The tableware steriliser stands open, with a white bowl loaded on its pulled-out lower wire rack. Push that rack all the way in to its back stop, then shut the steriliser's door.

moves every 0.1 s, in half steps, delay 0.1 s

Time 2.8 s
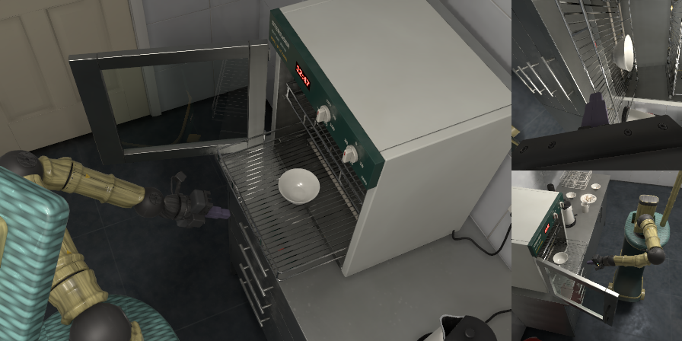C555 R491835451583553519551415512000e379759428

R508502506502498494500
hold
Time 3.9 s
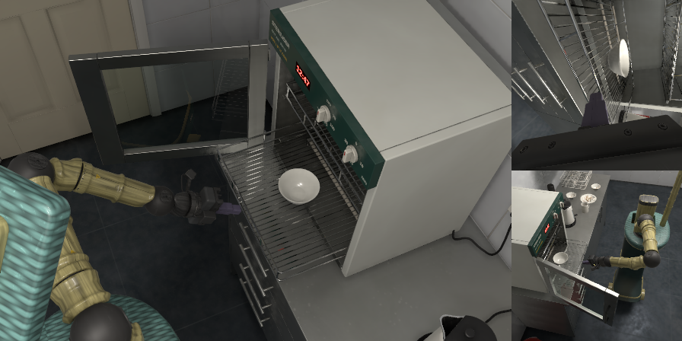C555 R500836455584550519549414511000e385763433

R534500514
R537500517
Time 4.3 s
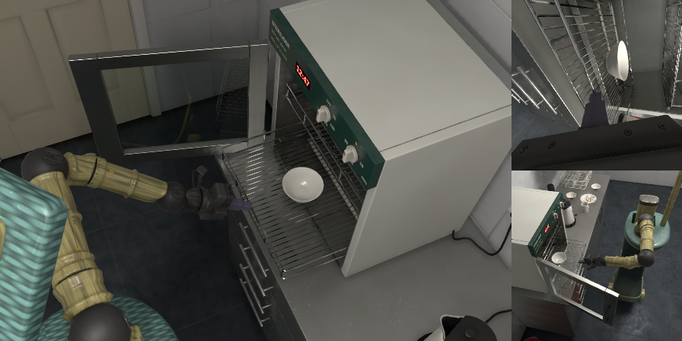C555 R508836459584550519549414512000e393763436

R565500529
R567500530
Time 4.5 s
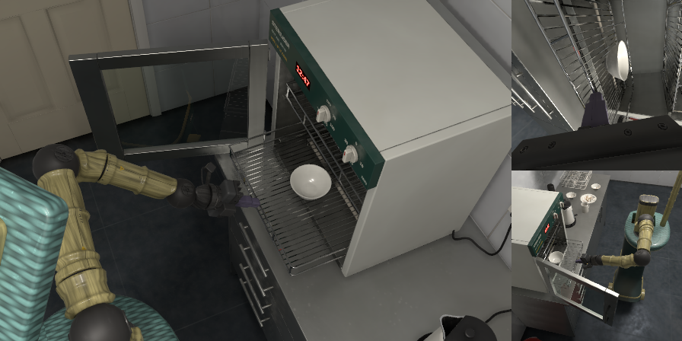C555 R514836462584550519549414512000e400763439

R568500532
R568500532
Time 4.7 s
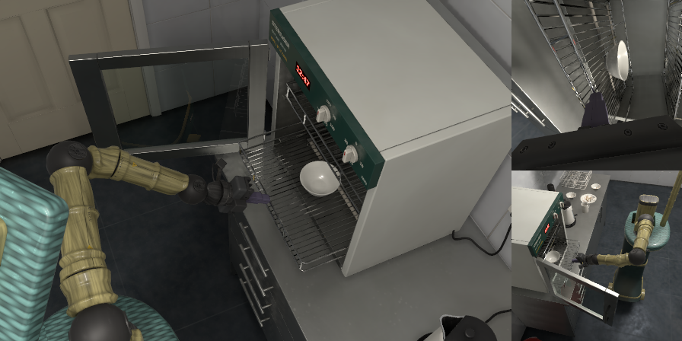C555 R521836464584551519549414512000e407763441

R570500533
R567502533
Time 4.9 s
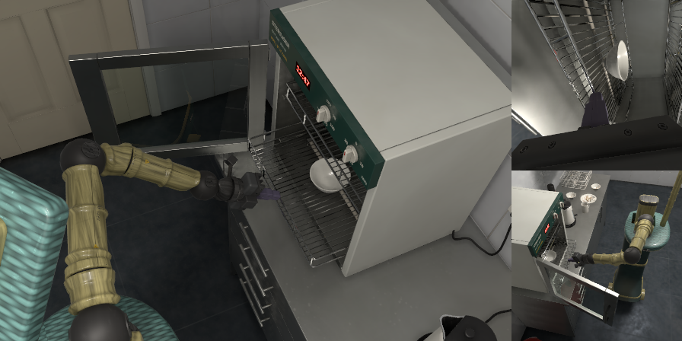C555 R528836468584551519549414512000e414764443

R567502533
R566502532
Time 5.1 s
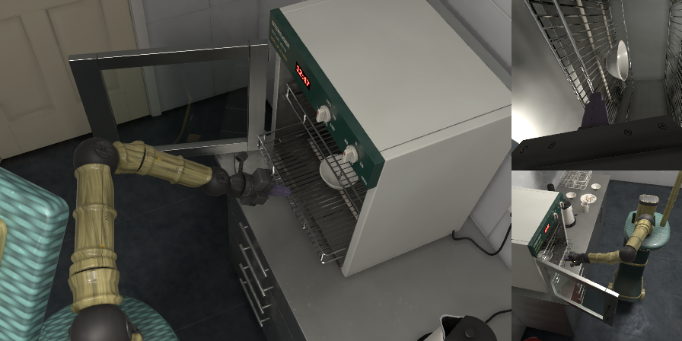C555 R536836471584550519549414512000e421765444

R562502530
R555502527
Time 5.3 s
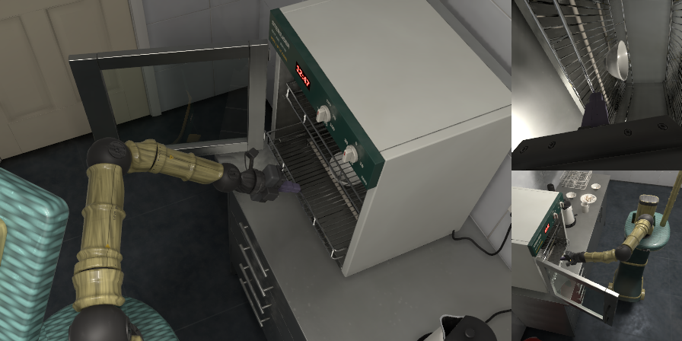C555 R542836473584550519549414512000e427766445

R544502524
R533502519
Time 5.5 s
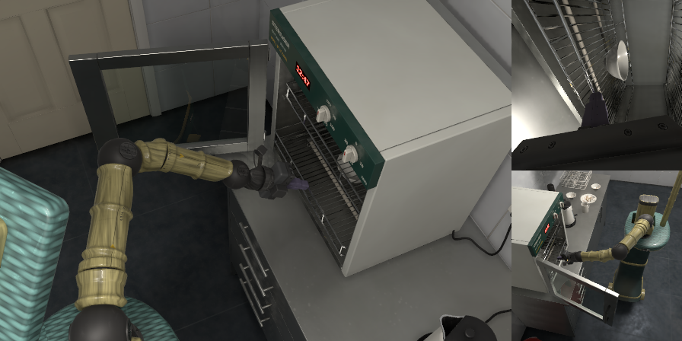C555 R547836475584550519549414512000e432766445

R527502514
R522502513
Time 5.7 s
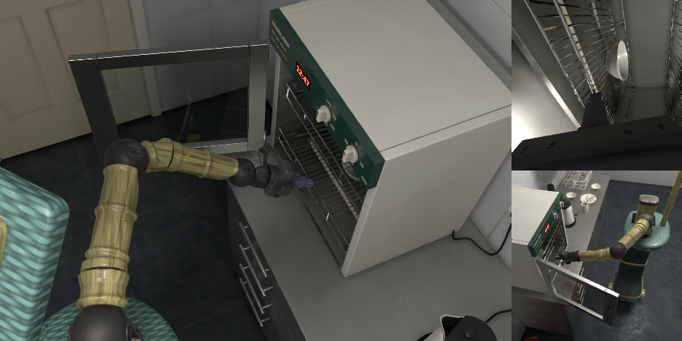C555 R550836477584550519549414512000e435767445

R517502510
R511502508
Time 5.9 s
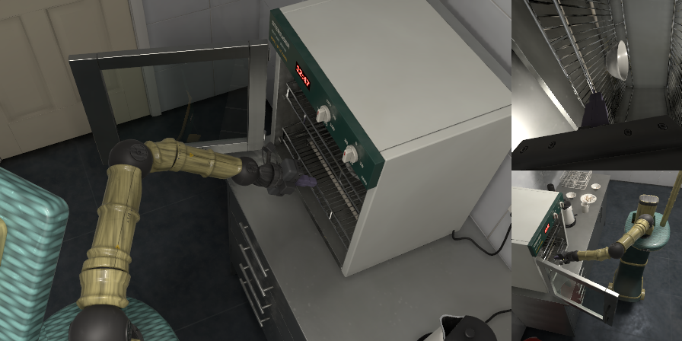C555 R551836477584550519549414512000e436767445

hold
hold
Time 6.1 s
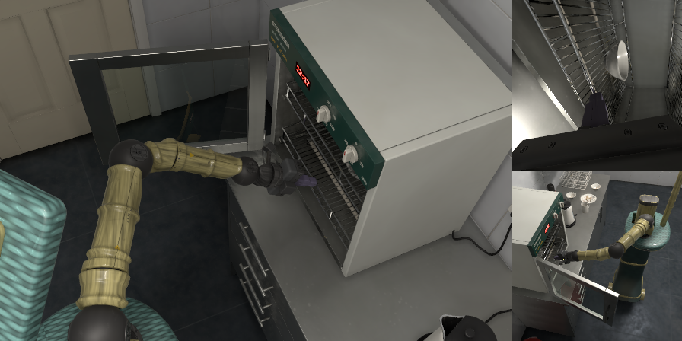C555 R551836477584551519549414512000e436767445

R493502500
R471500492503496500500
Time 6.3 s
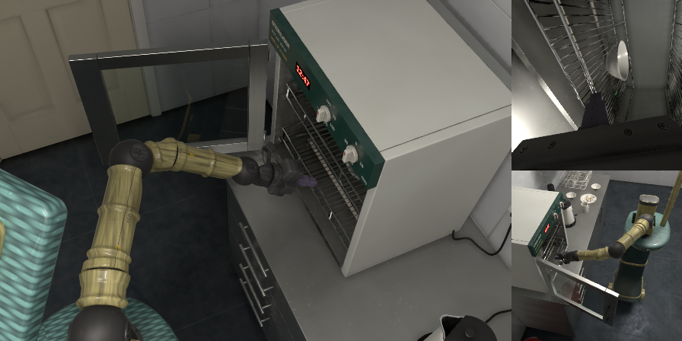C555 R550836477584551519549414512000e435767445

R441494480
R417482472500496500500
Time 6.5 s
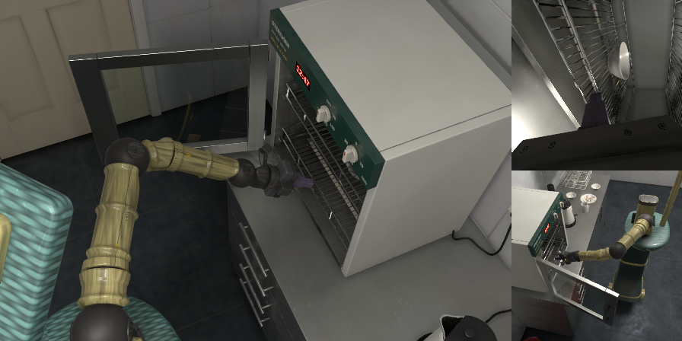C555 R544835475584551521549414512000e430765445

R405472474498494499500
R405466479498494499500
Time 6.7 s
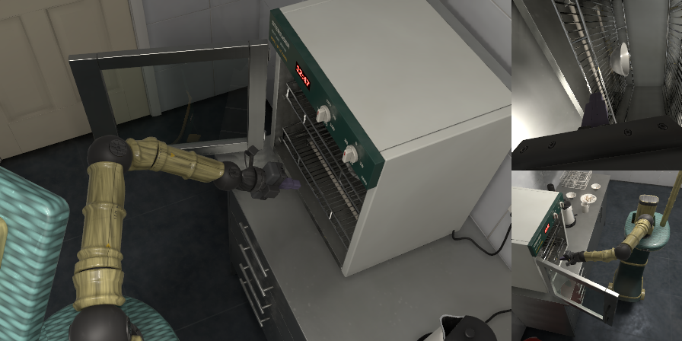C555 R534832473583550523548414514000e420761443

R403460485501494498500
R402454489501494498500
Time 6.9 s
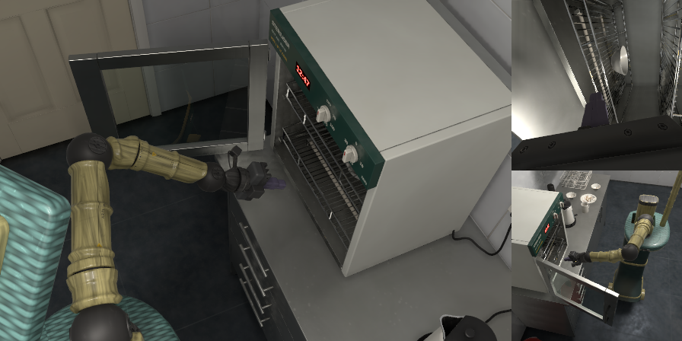C555 R523828471583550525548413514000e409757441

R404452493500494500500
R408450498500496500500
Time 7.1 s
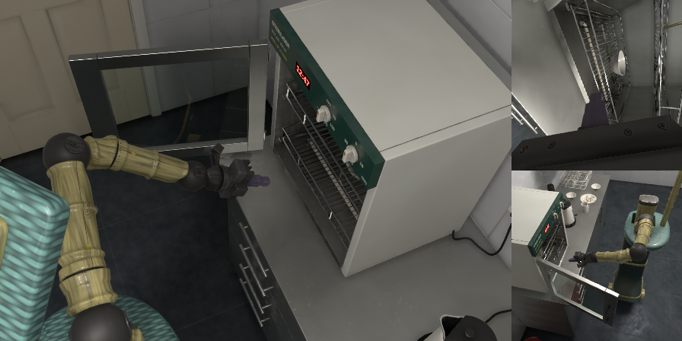C555 R512823471582550527547413515000e399752436

R407450503500496500500
R406450504500494500500
